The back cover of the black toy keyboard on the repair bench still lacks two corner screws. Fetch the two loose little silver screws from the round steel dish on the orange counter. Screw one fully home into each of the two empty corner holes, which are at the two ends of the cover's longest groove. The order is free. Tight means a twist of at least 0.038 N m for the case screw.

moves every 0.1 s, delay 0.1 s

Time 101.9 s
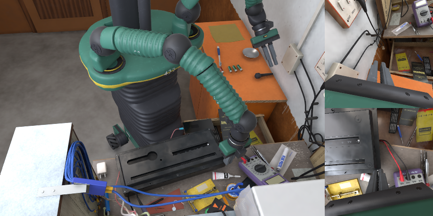C550 R566727365500600500595500532004e513620407 L632690467539571441409541488010e570572496

R497498500500515500500
hold
hold
hold
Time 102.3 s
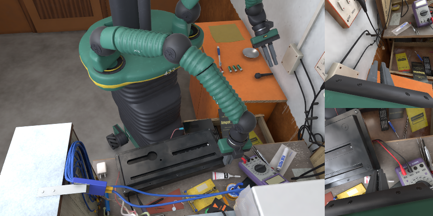C550 R566727365499600500598501519004e513619408 L632690467539571441409541488010e570572496

R499498501500500499510
R499498501500500499506
hold
hold
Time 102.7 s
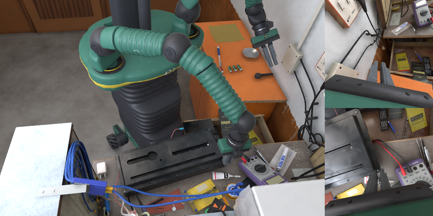C550 R566727365500600500598500519010e513619408 L632690467539571441409541488010e570572496

R499497500
R499495500
R499494500500489500500
R500495501500471500500
R502496502500457500500
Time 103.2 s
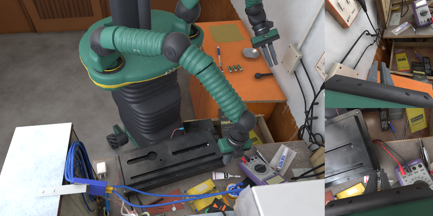C550 R566725365500600500595500530010e512618407 L632690467539571441409541488010e570572496

R502497502500452500500
R501498503500451500500
R500499504500451500500
R500498504500451500500
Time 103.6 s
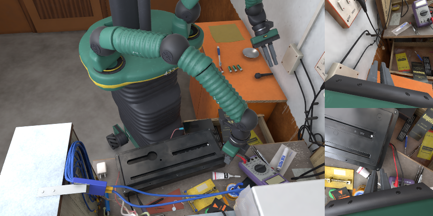C550 R567725366500600500554500584010e510618405 L632690467539571441409541488010e570572496

R500498505500451500500
R501498505500452500500
R502498506500452500500
R502498504500462500500
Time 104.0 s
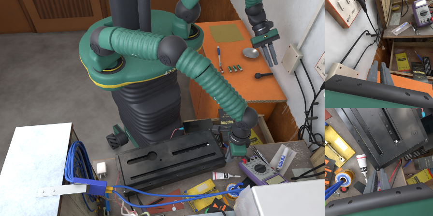C550 R568725368500600500486500599010e509618402 L632690467539571441409541488010e570572496

R501498502500481500500
R499499501
hold
hold
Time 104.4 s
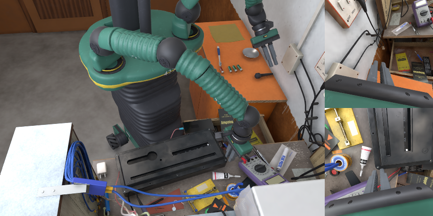C550 R569725368500600500461500592010e509619402 L632690467539571441409541488010e570572496

R499498500500500500490
hold
hold
hold
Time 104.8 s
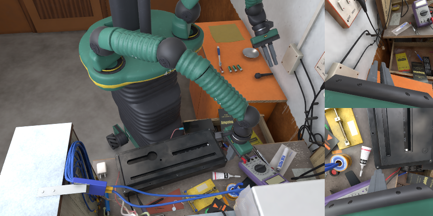C550 R569725368500600500461500592000e509619402 L632690467539571441409541488010e570572496

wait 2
R498498500
R496499499
R493501499
R494504499
R497505499
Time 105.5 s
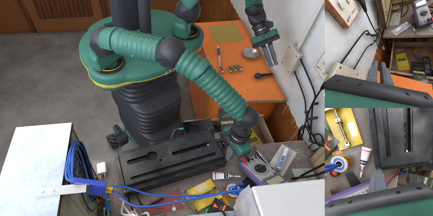C550 R568725368500600500461500592000e508618401 L632690467539571441409541488010e570572496

R498506500
R498508500500502499500
R499509499500511500500
R499509498500523500500
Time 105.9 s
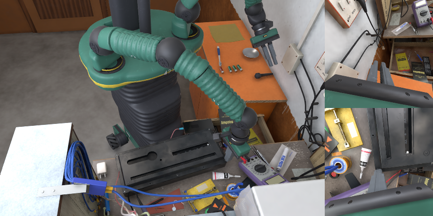C550 R568726368501600500464500593000e509619401 L631690468539571441409541488010e570572496

R499509497500537500500
R498509497501548500500
R498509496501554500500
R497509497500555500500
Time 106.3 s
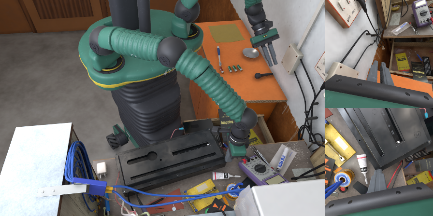C550 R568726367500600500510500600000e510620403 L631690468539571441409541488010e570572496

R496508497500555500500
R496508497500555500500
R495509498500555500500
R495508499500551500500
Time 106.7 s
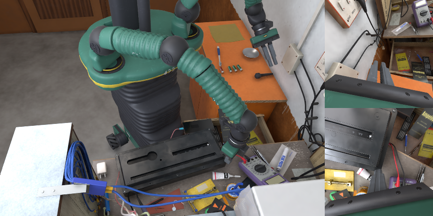C550 R567726365500600500578500563000e512620405 L631690468539571441409541488010e570572496

R496505499500533500500
R498501500500513500500
R498497500499503500500
R499494500499497500500
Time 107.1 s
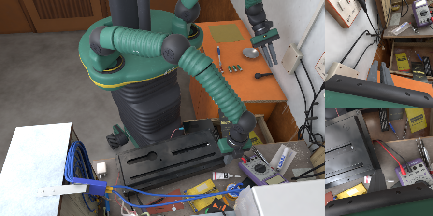C550 R566726365500600501598500519000e512620407 L631690467539571441409541488010e570572496

R500494501499480500500
R501496502500462500500
R501498502500453500500
R501499502500452500500
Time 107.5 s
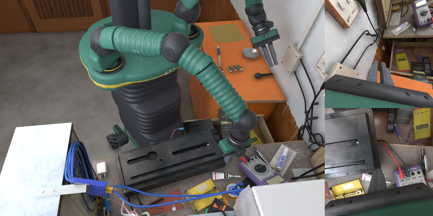C550 R566725365500600500589500545000e512618407 L632690467539571441409541488010e570572496

R501499503500452500500
R501498504500451500500
R500498505500451500500
R499498504500451500500
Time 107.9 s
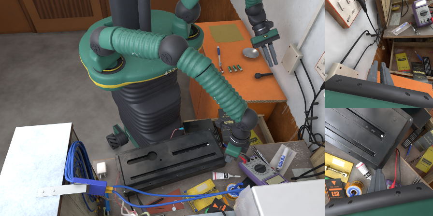C550 R567725366500600500539500592000e510618404 L632690467539571441409541488010e570572496

R499499504500451500500
R498499504500455500500
R498501503500471500500
R498503501
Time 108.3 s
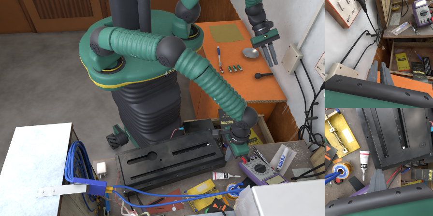C550 R568725368500600500465500594000e508618401 L632690467539571441409541488010e570572496

R499505501
R499505500
R499506500
R499508500500502500500
